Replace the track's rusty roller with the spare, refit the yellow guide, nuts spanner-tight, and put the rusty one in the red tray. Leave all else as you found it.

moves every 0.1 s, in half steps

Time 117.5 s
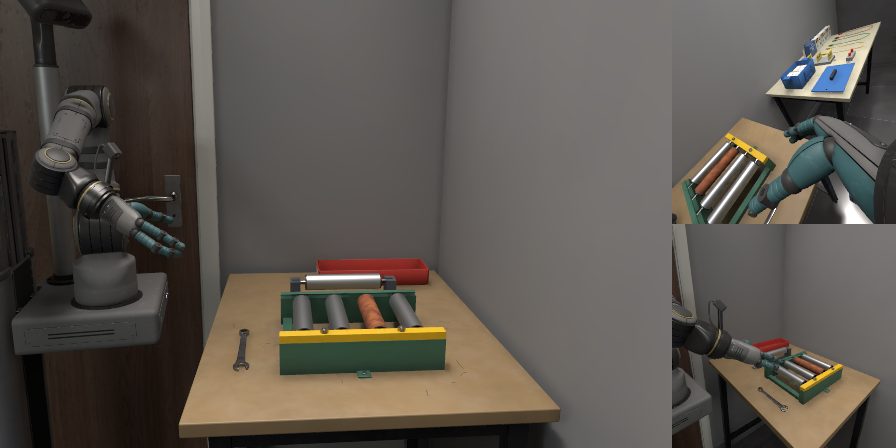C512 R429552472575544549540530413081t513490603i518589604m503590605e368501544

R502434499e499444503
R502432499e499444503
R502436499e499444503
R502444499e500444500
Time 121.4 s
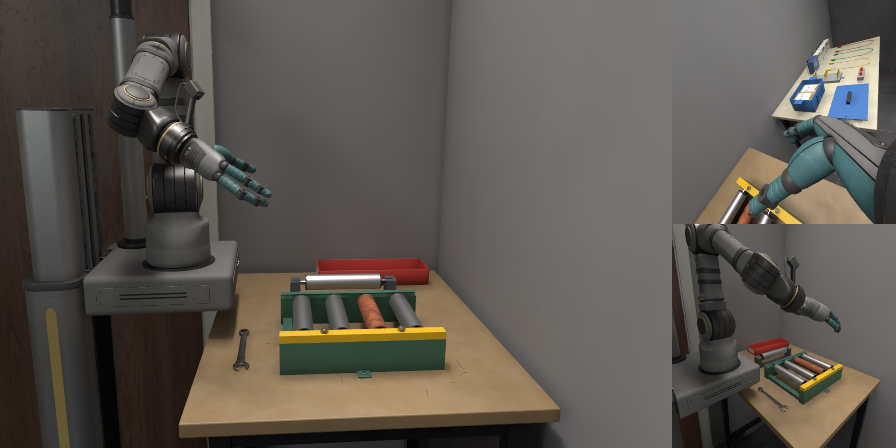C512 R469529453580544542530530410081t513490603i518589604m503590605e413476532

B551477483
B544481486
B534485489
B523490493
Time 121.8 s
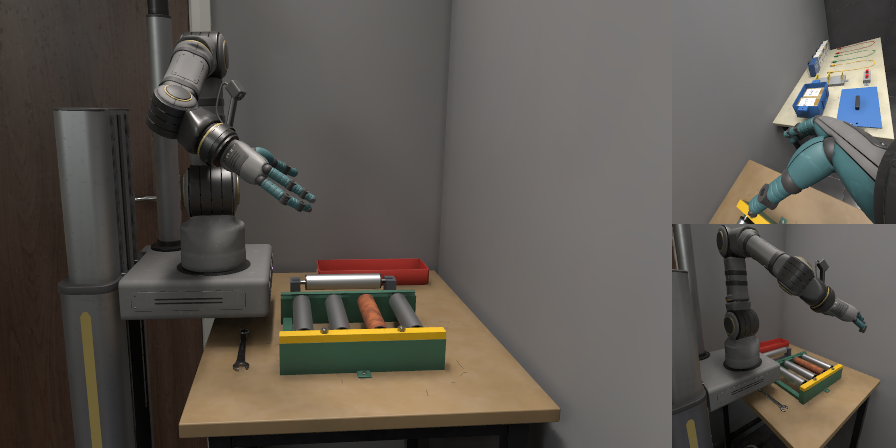C512 R484529445581544539527530409081t513490603i518589604m503590605e433476525

B511495497
hold
hold
hold
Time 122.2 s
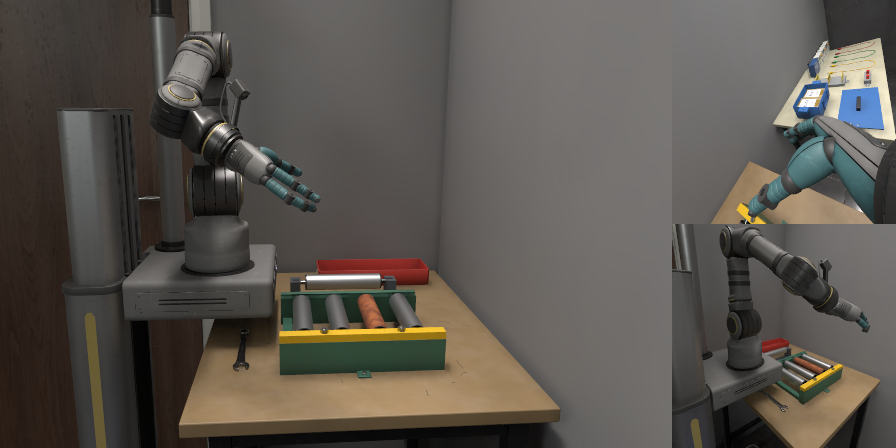C512 R485528444581544538527530408081t513490603i518589604m503590605e436476524

hold
hold
Rm500497500
Ri498500500m500480498
Ri496500500m501457483
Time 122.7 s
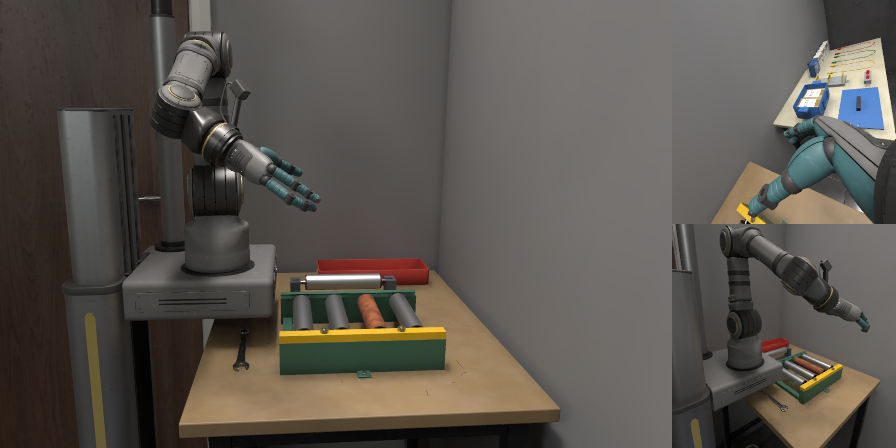C512 R485529444581544538527530409081t513490603i517589604m503584605e436476524

Ri495500500m502453463
Rm501469463
Rm501488476
hold
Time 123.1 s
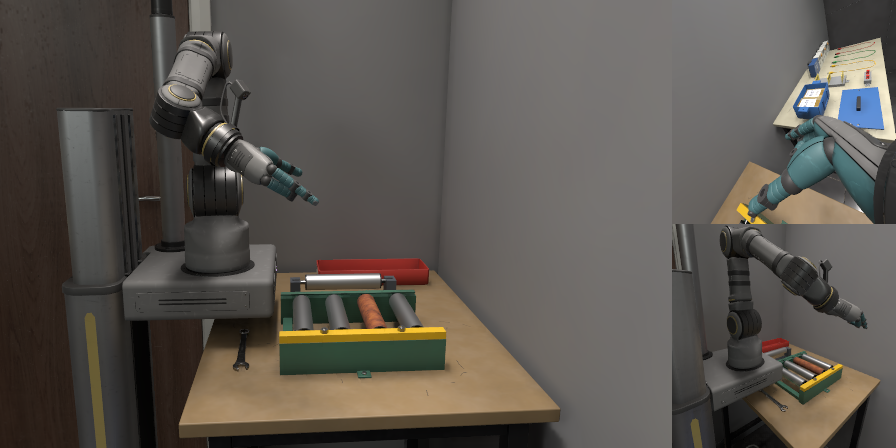C512 R485529444581544538527530409061t513490603i513587604m505538568e436476524

Rm500499495
hold
R504502497
R509506491502504500500
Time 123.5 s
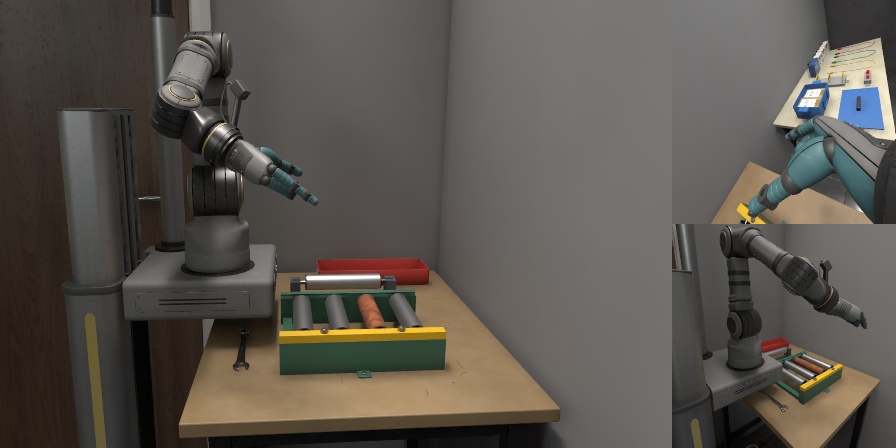C512 R485529444581544538527530409060t513490603i513587604m505537563e436476524

R517514480502512500500
R526526467506520503500
R536540454508528503500
R545552443510536503500
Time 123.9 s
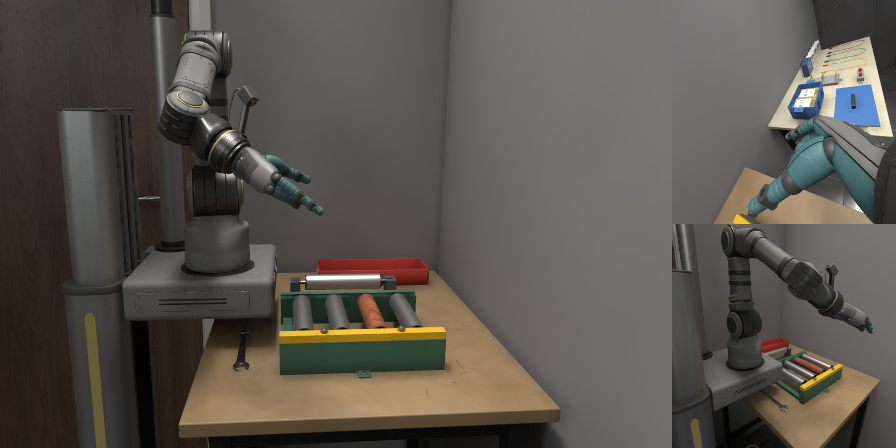C512 R488531440584543534521532408060t513490603i513587604m505537563e436476521

R550566438513546506500
R552582436515554508500
R548596440519562510500
R543612447523568513500
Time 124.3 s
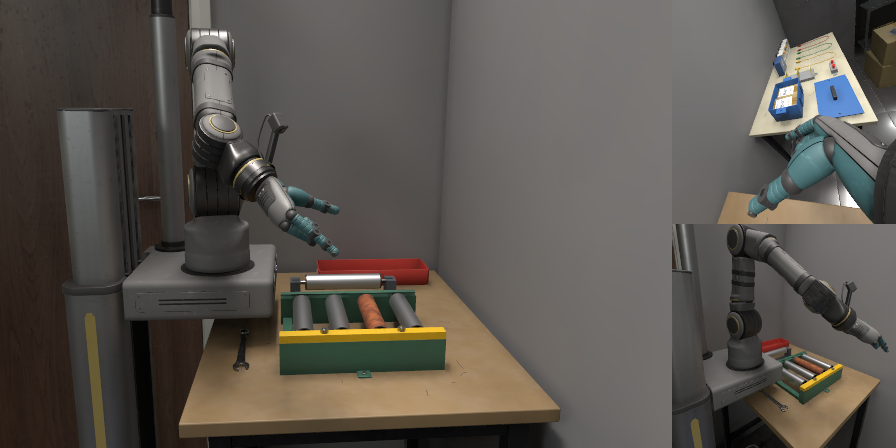C512 R496542430588544516497539408060t513490603i513587604m505537563e439476514

R533626462524574517500
R528634485523574523500e532512438
R538632515516562534500e536516438
R558620548506542547500e542520439
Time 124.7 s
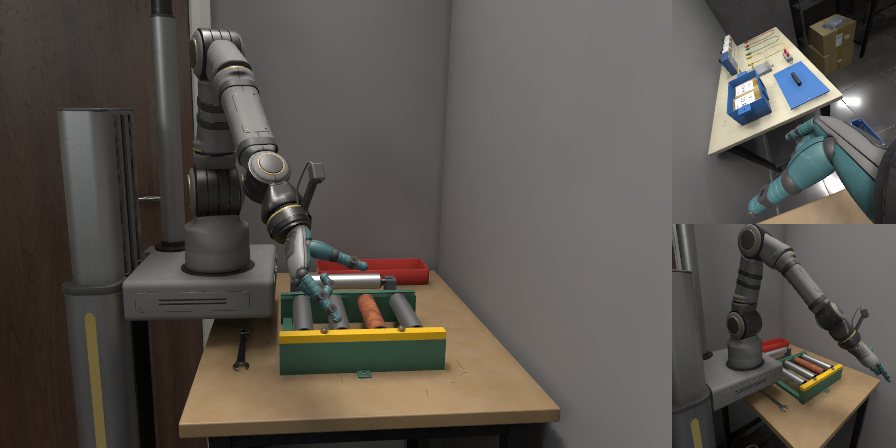C512 R502564423583554485455548424060t513490603i513587604m505537563e444478504

R579596575493520556500e551524444
R589574596485506559500e561528451
R585554610479500558500e566530458
R574536620475496553500e569532466
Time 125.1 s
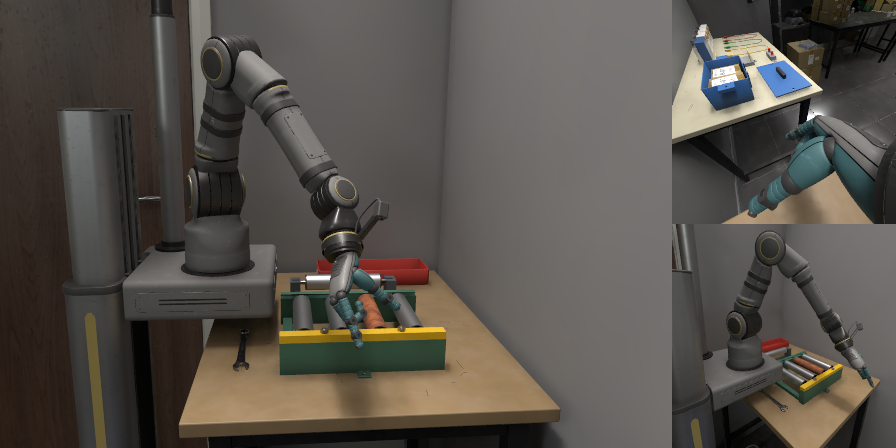C512 R514579436561575476438527427060t513490603i513587604m505537563e453482496

R561520625474494549500e568534472
R549506625472494545500e565534480
R537494622473494539500e562534488
R528486614473494535500e557534493
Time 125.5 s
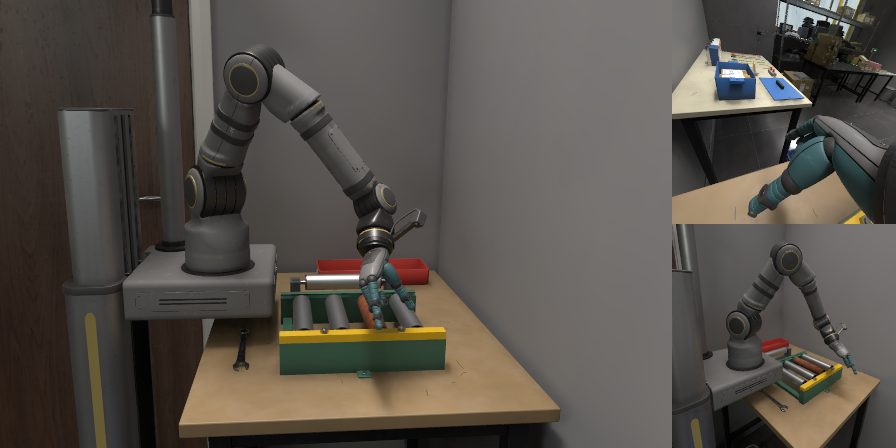C512 R522582456541584466436500423060t513490603i513587604m505537563e464487492

R519480605474494529500e551530496
R513476592477494523500e544528500
R508476578481494520500e538522501
R506480561486494514500e530518502
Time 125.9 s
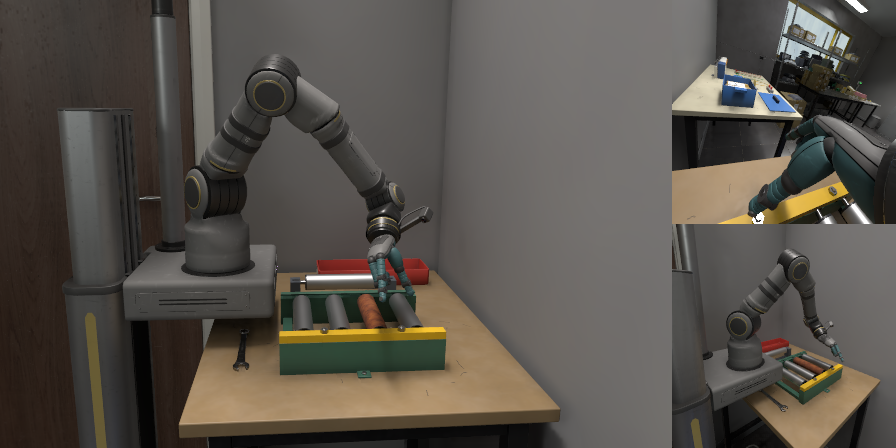C512 R524579470531585457440483422060t513490603i513587604m505537563e471492492

R505486543491494511500e522514503
R503492525493496507500
hold
hold
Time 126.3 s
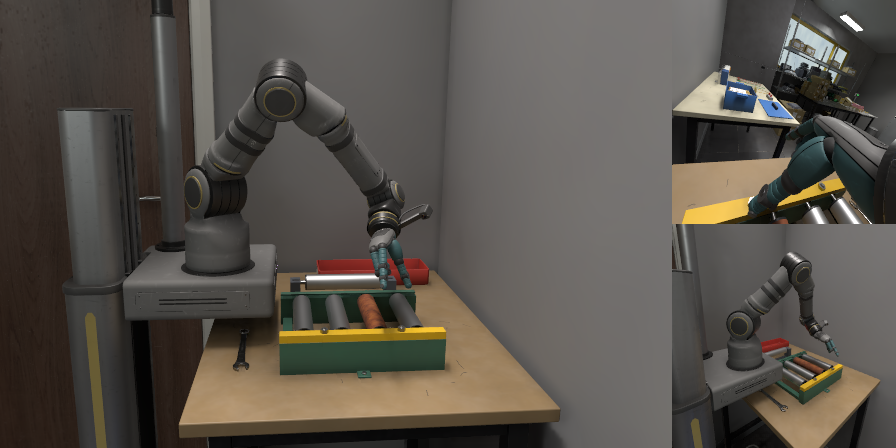C512 R525577477527584453444474422060t513490603i513587604m505537563e474493492

hold
R500500500
hold
R500500500500502500500t500502501i500497501
R502502500504510499500t500508501i500492499
R504506499508520497500t500510498i500488493
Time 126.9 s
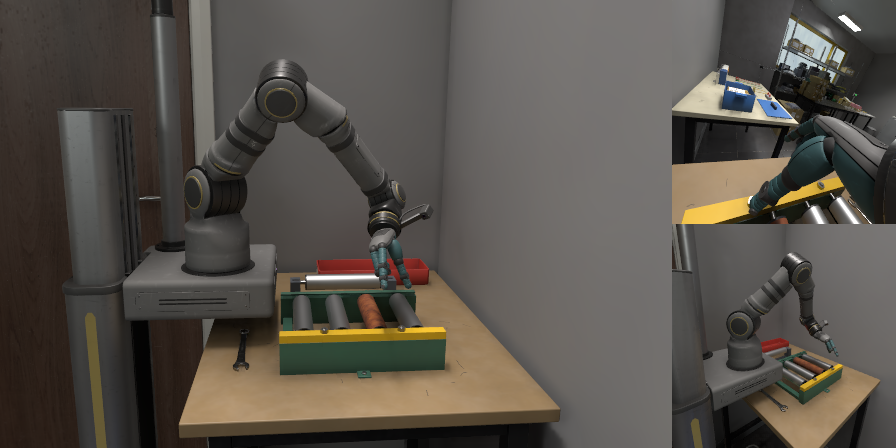C512 R525577477527584452443474422056t513491604i513584605m505537563e474494492

R506514499517540494500t500512494i500489489
R506520497523560493500i500490487
R508526497529574492500i501490492
R511528495533582492500t497498492i501490496
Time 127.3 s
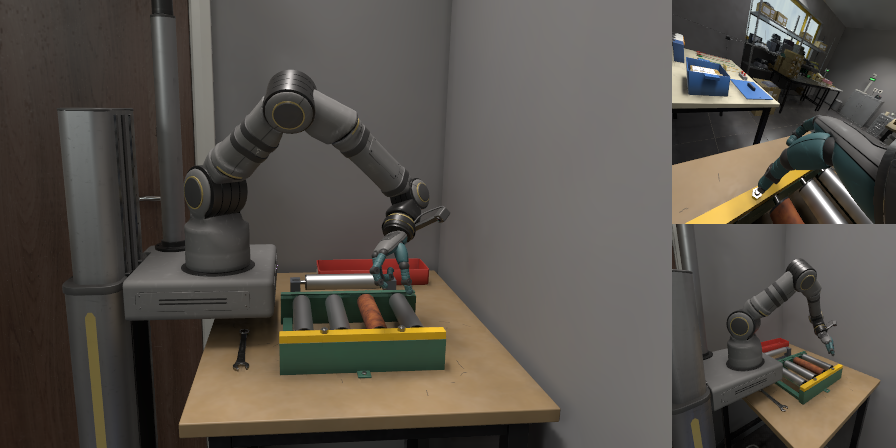C512 R525580477515589457419486443030t513509607i513566592m505537563e478498490

R511530495534584490500i501491499e525556463
R509530495534586490500t499499488i501495500
R509530495534588490500t499506492i500496500
R509530495535588490500t500510495i500498500
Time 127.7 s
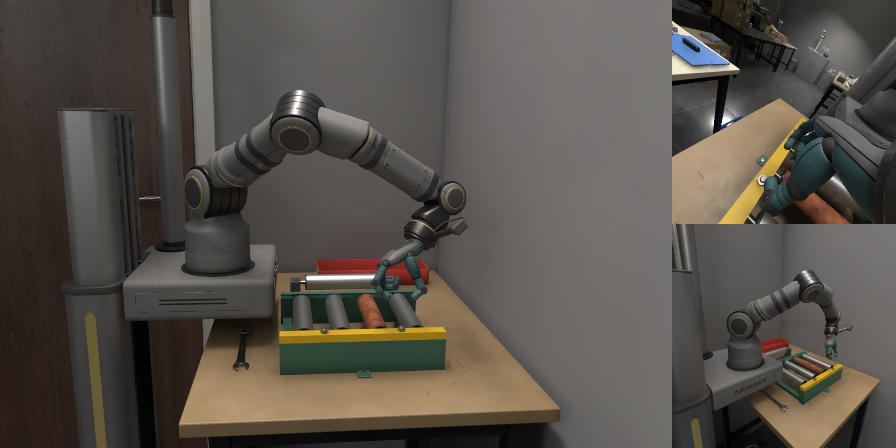C512 R526585477503595470401498485025t513510593i514559591m505537563e482507484

R509530493535588490500t501510497
R507530493536586488500
R507530493534584488500t501503499
R505528495532580490500t500502500
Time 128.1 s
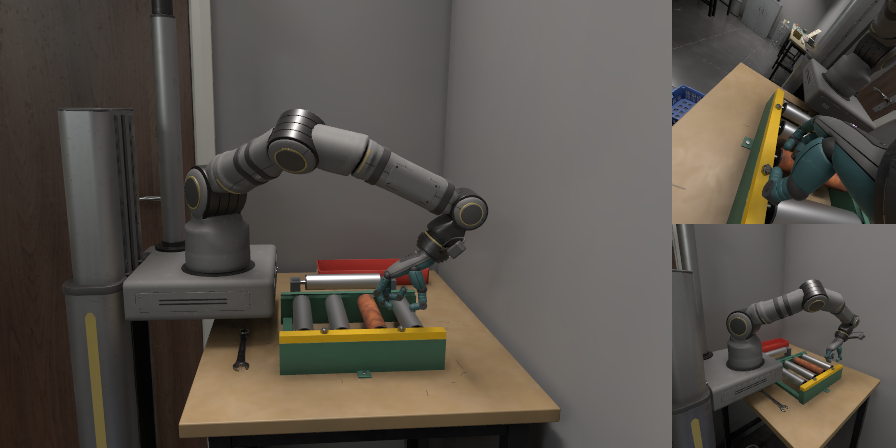C512 R527590476498599489406502533017t514518591i514559591m505537563e482515477

R505522495525564493500t500503500
R504516497519548494500t500501499i501497499m500500499
Rt500501500i500499500
R500504500506514499500t500501499i500498499
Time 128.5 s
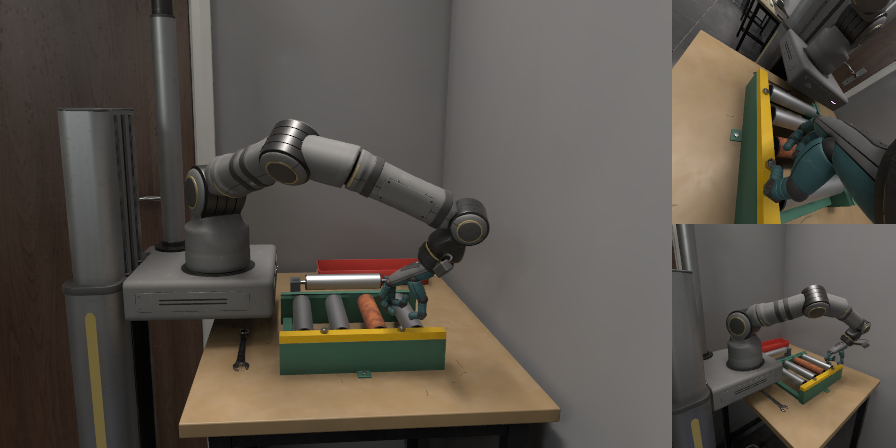C512 R528593476500600499417500556015t514520590i514557591m505537562e479519473

R500500500t500501500i499501500
Rm500500501
Ri500501501
hold
R500506502500496500500
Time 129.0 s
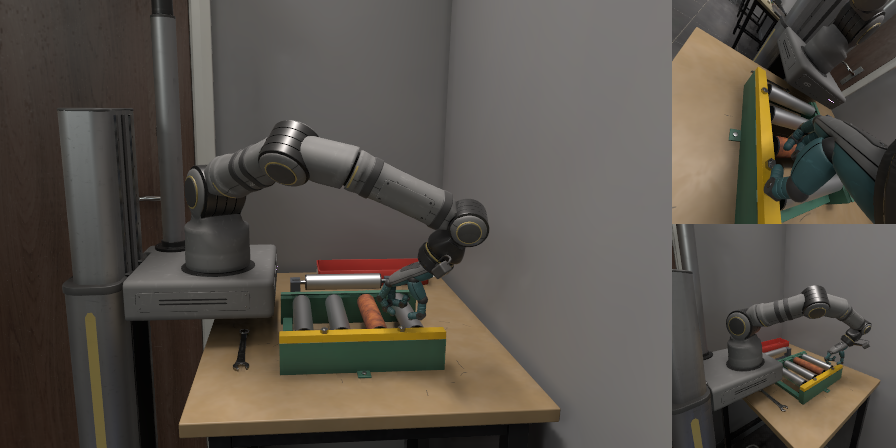C512 R528593476500600500418500557014t514521590i514558592m505537563e479519472

R499518504500492500500
R499526504500486500500
R499528504500484500500
R500522502500482500500
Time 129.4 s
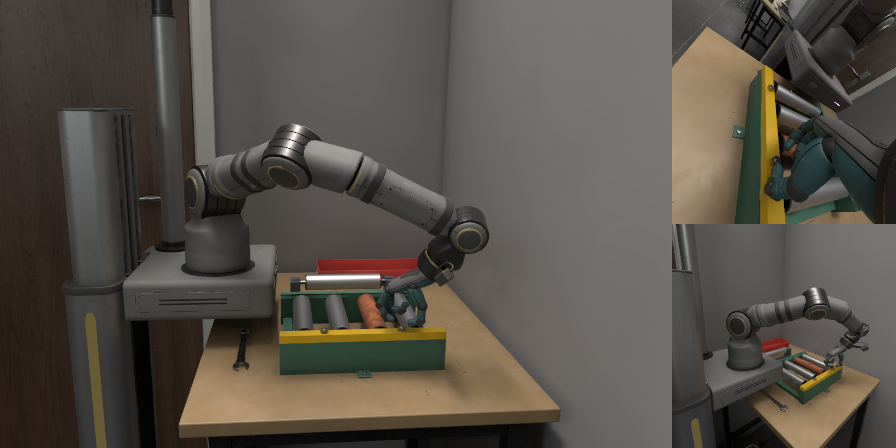C512 R528597477500600500414499551014t514521590i514558592m505537563e480521473

R500516502500482500500
R500510500t501504500i501495500
hold
Ri500495500
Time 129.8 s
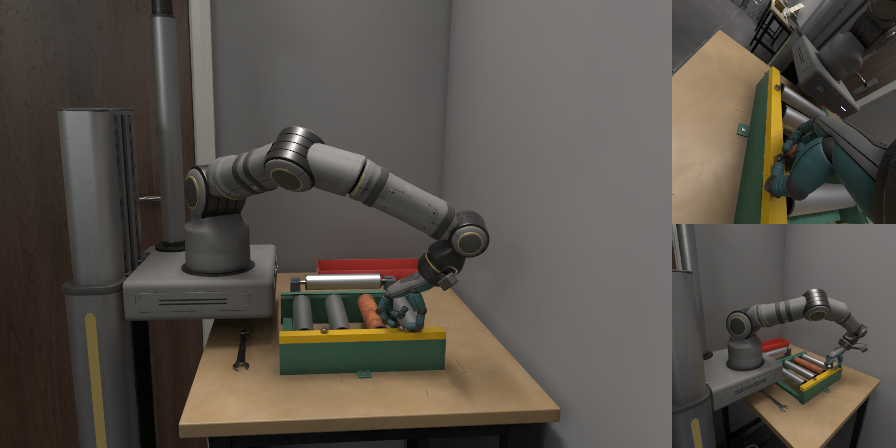C512 R528598477500600500411499546010t514523590i515555592m505537563e481522473

R500500500500498500500t500503500i500495500
Ri500495500
R500500500500496500500t500502500i501495500
Rt500502500i501495500
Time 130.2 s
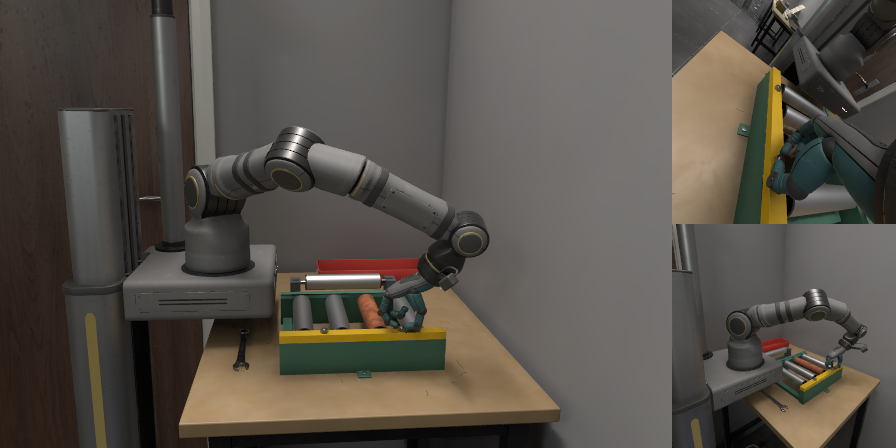C512 R528599477500600500410499544004t515526590i515549592m505537563e481522473

R500500500500494500500t500503500i501495500
Rt500501499i500497498
R502500500500494500500t500502498i500496497m500500498
R502500500500484500500t501504498i501494497
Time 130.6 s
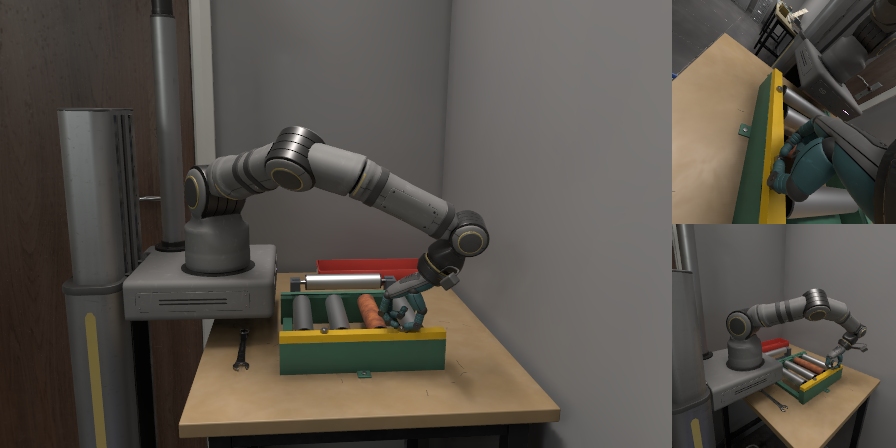C512 R528599477500600500409499542003t515526590i515548592m505537562e481522473

R500500500500464500500m500500497
R500500500500432498500t500505498
R498500498500394498500t500506498i501493497m500500498
R498500498500366500500i501493496e502468518
